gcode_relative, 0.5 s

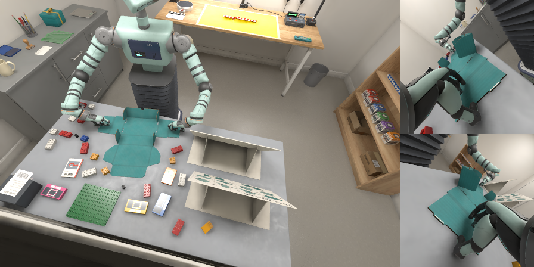R 508 -217 803, 1 17 -99, -1 99 17, 29, tips 13 10 91, 13 67 92, 5 37 62. L 501 228 803, 0 -17 -99, -1 99 -17, 30, tips 13 -10 91, 13 -68 91, 5 -37 63. Base. Camera 1166 348 1741, -57 3 -82, -5 100 7

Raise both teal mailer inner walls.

T1 G91 G1 X0.0 Y4.1 Z20.4 A0.0 B0.0 C0.0 S28.1
T1 M100 (thumb) -1.0 0.2 0.0
T2 G91 G1 X0.2 Y-4.1 Z20.2 A0.0 B0.0 C0.0 S28.0
T2 M100 (thumb) 0.1 -1.2 0.9
